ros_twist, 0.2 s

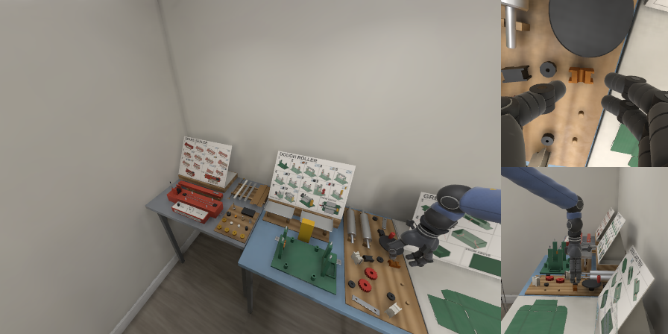R 764 -412 83, 0 0 -100, 16 -99 0, 45, tips 0 -34 177, 15 33 178, -15 33 178. Base. Camera 138 29 824, 75 35 -56, 42 -91 -1

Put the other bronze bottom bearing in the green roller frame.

twist: {linear: {x: -0.004, y: 0.008, z: -0.093}, angular: {x: 0.00, y: 0.00, z: 0.00}}
gripper: {position: 0.045}
thumb: {thumb_x: 0.000, thumb_y: 0.000, thumb_z: 0.000}
index: {index_x: 0.000, index_y: 0.000, index_z: 0.000}
middle: {middle_x: 0.000, middle_y: 0.000, middle_z: 0.000}
cmd_vel: {linear: {x: 0.000, y: 0.000}, angular: {z: 0.00}}
